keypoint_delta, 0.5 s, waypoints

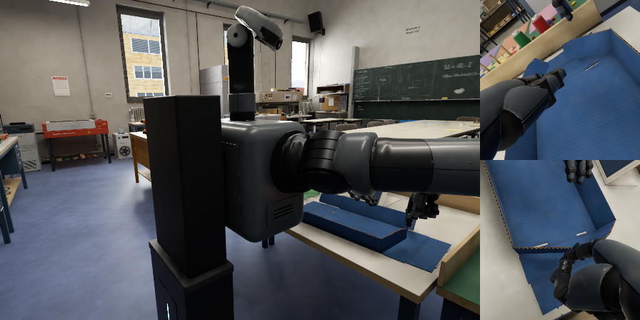R 509 355 678, -11 93 -36, 25 38 89, 0, tips 36 77 94, 30 110 120, 6 40 65, -13 38 59. L 419 402 980, 0 100 1, -77 0 64, 28, tips 62 -99 77, 33 -140 99, 6 -147 107, -22 -142 100. Base. Camera 1292, -1 22 98, 100 2 0

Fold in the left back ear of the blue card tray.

R501501500t501501500i500500500m500500500r500500500 L500500500522500482478500518t474520517i496530521m500608463r508606463 B500500500
